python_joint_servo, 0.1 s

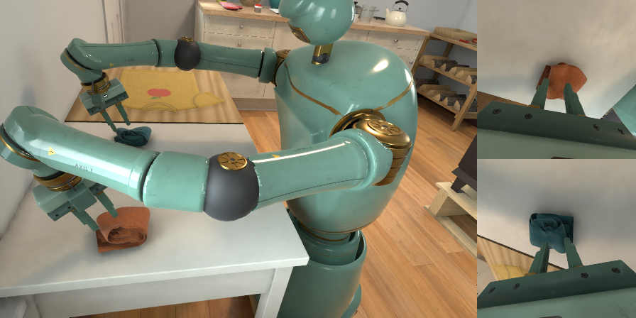R joints 113 14 -91 45 156 -147 -20, 643 -194 835, -34 -13 -93, 87 34 -36, 30. L joints 111 23 -88 52 156 -132 17, 640 193 835, -32 -17 -93, -83 -43 36, 30. Torso joints 134. Base. Camera 528 666 1280, -24 -81 -54, -97 21 12
right.servo_j([1.965, 0.247, -1.595, 0.791, 2.715, -2.566, -0.347])
right.gripper.move(0.030)
left.servo_j([1.945, 0.410, -1.542, 0.909, 2.719, -2.296, 0.291])
left.gripper.move(0.030)
torso.move(0.134)
base.move(0.000, 0.000, 0.000)

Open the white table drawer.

right.servo_j([1.981, 0.291, -1.519, 0.870, 2.601, -2.485, -0.376])
left.servo_j([1.987, 0.422, -1.532, 0.956, 2.634, -2.265, 0.298])
